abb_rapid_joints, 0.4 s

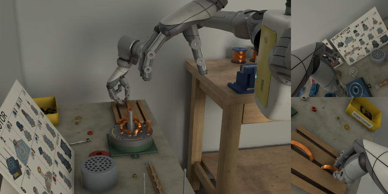R joints 71 68 -85 109 74 -58 40, 622 -289 50, -33 -13 -93, 87 33 -36, 7, tips 16 37 134, 26 60 136, 7 60 135, -11 43 71. L joints 108 113 -69 136 -84 93 -111, 368 350 375, 0 0 -100, -92 -39 0, 104, tips 9 10 133, 25 -112 135, 6 -113 135, -11 -113 131. Torso joints 695. Base. Camera 321 1020 566, 15 -92 -35, -99 -16 0
T_ROB_R: MoveAbsJ [71.3,67.9,-84.6,108.9,74.3,-57.8,40.4], vmax, fine, tool0;
T_ROB_R: g_MoveTo 6.5;
T_ROB_R: Set_thumb [16.4,37.5,134.4];
T_ROB_R: Set_index [25.8,60.2,135.8];
T_ROB_R: Set_middle [6.6,60.2,135.3];
T_ROB_R: Set_ring [-10.7,43.5,71.0];
T_ROB_L: MoveAbsJ [108.3,112.5,-68.5,135.7,-84.1,92.8,-110.8], vmax, fine, tool0;
T_ROB_L: g_MoveTo 103.7;
T_ROB_L: Set_thumb [8.8,9.9,133.1];
T_ROB_L: Set_index [24.9,-112.5,134.8];
T_ROB_L: Set_middle [6.5,-112.6,135.3];
T_ROB_L: Set_ring [-11.4,-113.3,131.3];
Set_torso [695.4];
Set_base [0.0,0.0,0.0];

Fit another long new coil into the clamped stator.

T_ROB_R: MoveAbsJ [72.0,68.4,-84.3,109.3,75.2,-58.5,40.1], vmax, fine, tool0;
T_ROB_R: g_MoveTo 0.0;
T_ROB_R: Set_thumb [17.3,49.3,130.5];
T_ROB_R: Set_index [24.7,53.5,133.6];
T_ROB_R: Set_middle [6.8,55.8,132.9];
T_ROB_R: Set_ring [-10.7,43.5,68.5];
Set_base [0.0,-0.1,0.0];
